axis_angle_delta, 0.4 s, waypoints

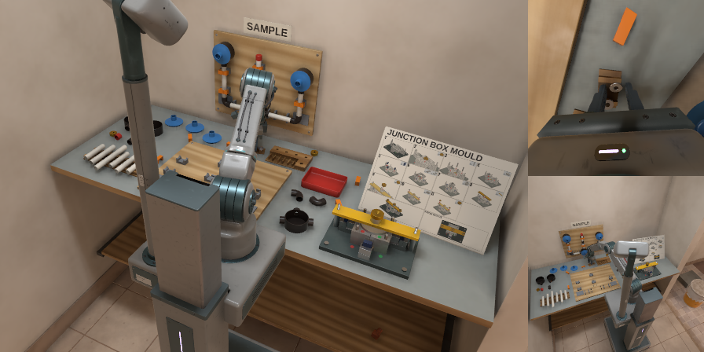R 676 234 870, 8 9 -99, 85 51 12, 34. Base. Camera -770 -467 1868, 74 33 -58, 43 -90 4

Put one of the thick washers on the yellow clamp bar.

position: 0.0 0.0 0.0; rotation: 0.94 -0.34 0.00 0.1; gripper: 1.4
base: 0.0 0.0 0.0
